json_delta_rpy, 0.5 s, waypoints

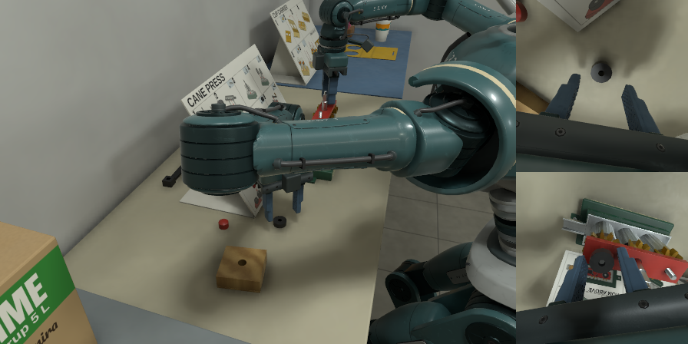R 453 -75 167, 1 0 -100, -80 60 0, 39. L 318 251 47, -1 0 -100, -36 -93 0, 55. Base. Camera -116 742 570, 60 -58 -55, -71 -71 -2

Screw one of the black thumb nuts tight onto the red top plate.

{"right": {"position": {"x": 0.2, "y": -0.2, "z": 0.2}, "rotation": {"roll": -0.2, "pitch": -0.1, "yaw": 62.8}}, "left": {"position": {"x": 0.1, "y": -0.1, "z": 0.0}}, "base": {"forward": 0.1, "left": -0.1, "turn_left": 0.0}}
